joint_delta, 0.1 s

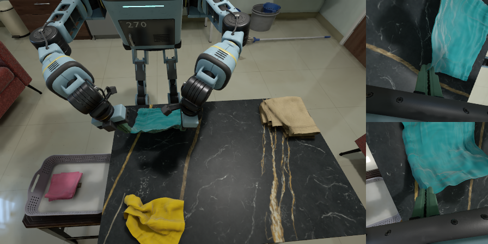R joints 113 16 -86 55 -78 81 -142, 634 -73 870, -9 33 -94, 3 94 33, 2. L joints 120 20 -99 59 -74 80 -52, 633 138 865, -8 -17 -98, -100 -1 8, 2. Torso joints 377. Base. Camera 1043 102 1471, -58 5 -81, 7 100 1

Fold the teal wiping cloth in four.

R499500500500499499499499 L499494500489501504495498 B500500500
